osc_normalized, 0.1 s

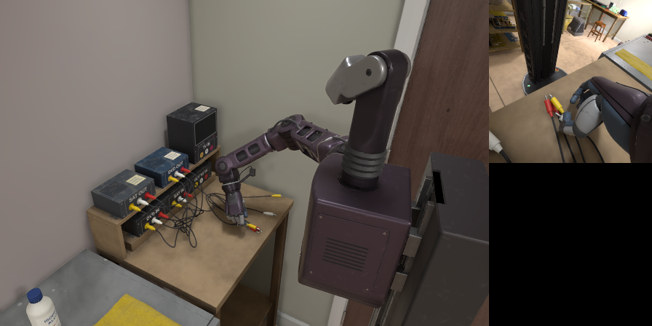R 371 -333 833, -29 -23 -93, -30 94 -14, 10, tips 15 23 91, 15 56 92, 5 36 62, -8 34 56, -18 32 50. Base. Camera 56 538 1619, 30 -80 -51, -93 -37 3

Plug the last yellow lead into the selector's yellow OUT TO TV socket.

[-0.013, -0.004, -0.011, 0.024, -0.015, -0.082, 0.75, 0.000, 0.000, 0.000, 0.000, 0.000, 0.000, 0.000, 0.000, 0.000, 0.000, 0.000, 0.000, 0.000, 0.000, 0.000, 0.000, 0.000, 0.000]
